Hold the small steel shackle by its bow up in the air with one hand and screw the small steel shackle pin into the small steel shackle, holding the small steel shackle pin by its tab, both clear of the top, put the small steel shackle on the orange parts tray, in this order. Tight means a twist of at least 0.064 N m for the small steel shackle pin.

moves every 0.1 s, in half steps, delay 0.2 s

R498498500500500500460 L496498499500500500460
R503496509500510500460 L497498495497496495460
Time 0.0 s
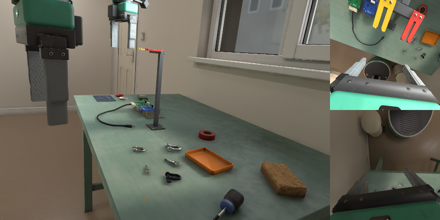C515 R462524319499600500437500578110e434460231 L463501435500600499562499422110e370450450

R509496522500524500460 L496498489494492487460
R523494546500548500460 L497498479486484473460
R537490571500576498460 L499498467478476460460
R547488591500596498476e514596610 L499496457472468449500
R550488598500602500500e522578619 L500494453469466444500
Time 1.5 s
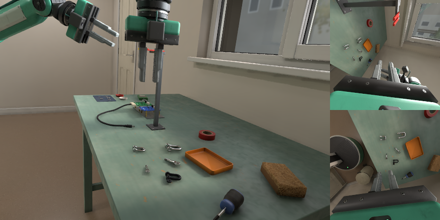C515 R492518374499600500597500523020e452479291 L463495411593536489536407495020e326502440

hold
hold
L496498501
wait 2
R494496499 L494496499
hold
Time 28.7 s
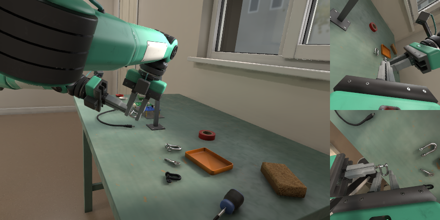C515 R478550402468595504594532490023e466498311 L475546408593535489513441421002e341527458

L500496502616542487500e542400540
L500494502614542487500
R496498497 L500494502614542487500
L500494502614542487500
L500494502612542486500e548394502
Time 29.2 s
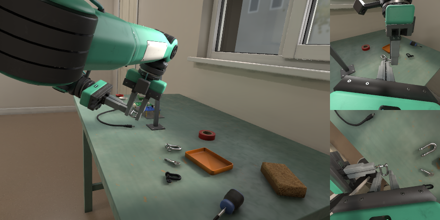C515 R478550402468595504594532490023e466498311 L475546408593535489475539411002e351502467

L500494502614542487500
L500494502614542487500
L500494500614542487500
L500494502614542487500
L500494502616542487500e529446474
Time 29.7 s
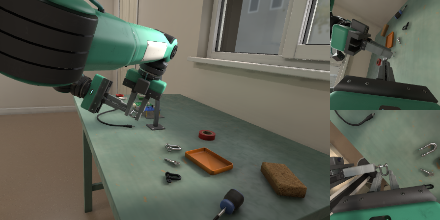C515 R478550402468595504594532490023e466498311 L475546408593535489464593500002e363476465

L500494502616542487500e512486488
L497496504606538487514e505500495
L499496504568524491500
L498498500527510496500
hold
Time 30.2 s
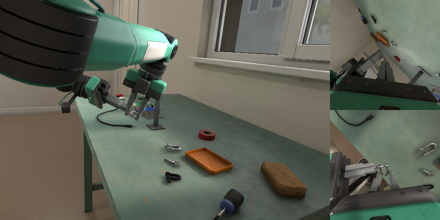C515 R478550402468595504594532490023e466498311 L475545409593535490491549587016e367467461

L496498497492498501500
L496498497453482504500
L496498499411466509500
L496500501389458512500
L498498502387458511500
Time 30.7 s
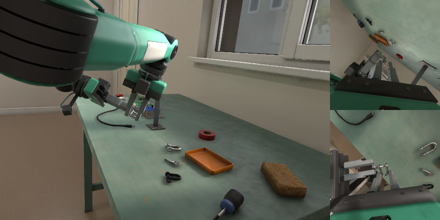C515 R478550401468595503594532490023e466498311 L475546408593536490484563576016e363476465

L498498500387458511500
L496498499387456511500
L496500499389456512500e457602491
L496498499389458512500
L498498498387458509500
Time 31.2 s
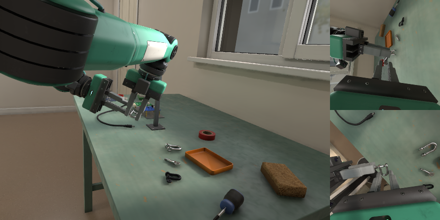C515 R478550401468595503594532490023e466498311 L475546408593536490463590476016e350503467

L498498500387456509500e464596461
L496500499387456511500
L496496497389458512500
L496498497389458512500
L498498498389458512500
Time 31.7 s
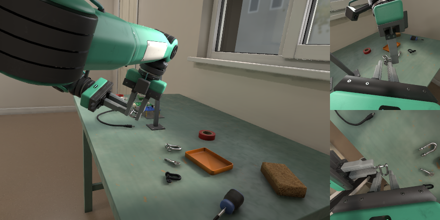C515 R478550401468595504594532490023e466498311 L475546408593535489483515403016e341528457

L498500498389456512500e482578416
L498498498389456512500
L498496498389456512500
L498498498389456512500
L496498497389456512500e497546384
